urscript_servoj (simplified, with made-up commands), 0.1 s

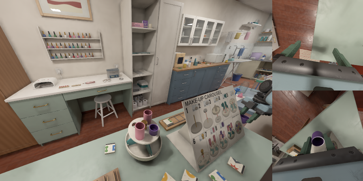R joints 121 79 -87 30 94 -93 -116, 359 -806 80, 9 10 -99, -92 39 -5, 40. L joints 140 91 -89 127 -78 107 -142, 344 428 170, 1 0 -100, 0 -100 0, 110. Torso joints 362. Base. Camera 215 -34 474, 83 -33 -44, -37 -93 0
right: servoj([2.1175, 1.3836, -1.5116, 0.5237, 1.6389, -1.6272, -2.0317])
right: rq_move(162)
left: servoj([2.4497, 1.5859, -1.5499, 2.2202, -1.3530, 1.8632, -2.4769])
left: rq_move(0)
set_torso([0.362])
set_base([0.000, 0.000, 0.0000])

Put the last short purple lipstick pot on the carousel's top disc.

right: servoj([2.2865, 1.3989, -1.4393, 0.5759, 1.4859, -1.7076, -2.1501])
right: rq_move(170)
